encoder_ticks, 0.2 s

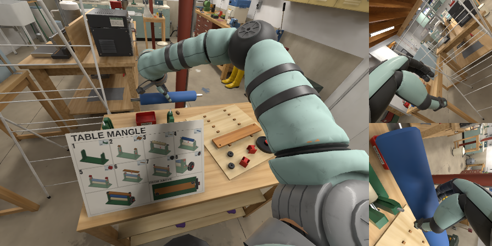R joints 117 50 -119 77 108 -82 77, 621 -282 234, -26 -42 -87, 96 -23 -18, 40, tips 13 12 105, 18 64 105, 4 66 105. L joints 117 116 -102 124 -127 46 -143, 497 397 361, 39 0 -92, -92 0 -39, 46, tips 12 -10 105, 17 -69 106, 3 -69 105. Torso joints 231. Base. Head -31 37. Camera 142 -45 599, 59 -42 -70, -52 -85 7
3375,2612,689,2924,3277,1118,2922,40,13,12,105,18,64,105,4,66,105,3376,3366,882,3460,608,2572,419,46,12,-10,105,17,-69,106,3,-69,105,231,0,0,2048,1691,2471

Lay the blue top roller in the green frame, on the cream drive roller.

3384,2524,697,2864,3349,1073,2957,25,14,52,90,17,38,96,4,49,100,3377,3369,883,3461,610,2572,417,46,12,-10,105,17,-69,106,3,-69,105,230,0,0,2048,1692,2471
